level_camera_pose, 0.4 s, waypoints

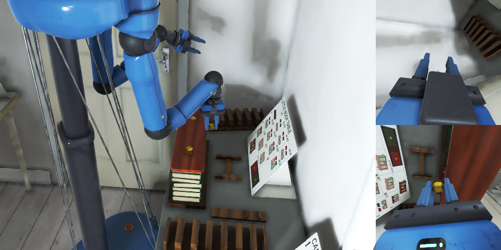R 117 964 1398, 1 100 -1, -98 1 -19, 29. L 68 734 1720, 82 42 39, -39 91 -16, 43. Base. Camera 1209, 1 57 82, 100 -2 0
R529741600501600499402501481029 L517684680582542539461591484043 B500500500

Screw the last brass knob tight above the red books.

R517739615500600500420500440022
